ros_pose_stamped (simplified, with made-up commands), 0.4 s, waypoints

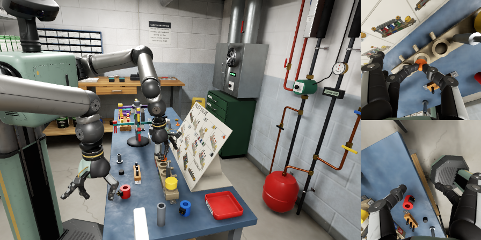R 426 -242 86, 1 0 -100, -99 -13 -1, 61, tips 0 -41 144, 23 100 131, 0 38 146, -23 102 129. L 574 52 90, 11 9 -99, -27 -96 -11, 4, tips 0 11 144, 23 -81 144, 0 -10 146, -23 -81 144. Base. Camera 758 -742 564, -13 93 -35, 99 16 5
right_pose: {position: {x: 0.4263, y: -0.2422, z: 0.0863}, orientation: {x: -0.750, y: 0.661, z: -0.004, w: 0.004}}
right_gripper: {position: 0.0611}
right_thumb: {thumb_x: 0.0000, thumb_y: -0.0406, thumb_z: 0.1445}
right_index: {index_x: 0.0230, index_y: 0.1003, index_z: 0.1313}
right_middle: {middle_x: 0.0000, middle_y: 0.0382, middle_z: 0.1464}
right_ring: {ring_x: -0.0230, ring_y: 0.1023, ring_z: 0.1290}
left_pose: {position: {x: 0.5740, y: 0.0524, z: 0.0897}, orientation: {x: -0.988, y: 0.139, z: -0.051, w: 0.051}}
left_gripper: {position: 0.0036}
left_thumb: {thumb_x: 0.0000, thumb_y: 0.0108, thumb_z: 0.1440}
left_index: {index_x: 0.0230, index_y: -0.0815, index_z: 0.1439}
left_middle: {middle_x: 0.0000, middle_y: -0.0105, middle_z: 0.1457}
left_ring: {ring_x: -0.0230, ring_y: -0.0815, ring_z: 0.1439}
base: {forward: 0.0000, left: 0.0000, turn_left: 0.000}

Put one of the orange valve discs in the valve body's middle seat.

right_pose: {position: {x: 0.4260, y: -0.2419, z: 0.0865}, orientation: {x: -0.755, y: 0.655, z: -0.004, w: 0.003}}
right_gripper: {position: 0.0618}
right_thumb: {thumb_x: 0.0000, thumb_y: -0.0407, thumb_z: 0.1445}
right_index: {index_x: 0.0230, index_y: 0.1027, index_z: 0.1289}
right_middle: {middle_x: 0.0000, middle_y: 0.0383, middle_z: 0.1464}
right_ring: {ring_x: -0.0230, ring_y: 0.1018, ring_z: 0.1298}
left_pose: {position: {x: 0.5740, y: 0.0522, z: 0.0838}, orientation: {x: -0.988, y: 0.140, z: -0.053, w: 0.049}}
left_gripper: {position: 0.0000}
left_thumb: {thumb_x: 0.0000, thumb_y: -0.0042, thumb_z: 0.1369}
left_index: {index_x: 0.0230, index_y: -0.0811, index_z: 0.1441}
left_middle: {middle_x: 0.0000, middle_y: 0.0126, middle_z: 0.1337}
left_ring: {ring_x: -0.0230, ring_y: -0.0811, ring_z: 0.1441}
base: {forward: 0.0001, left: 0.0000, turn_left: 0.000}
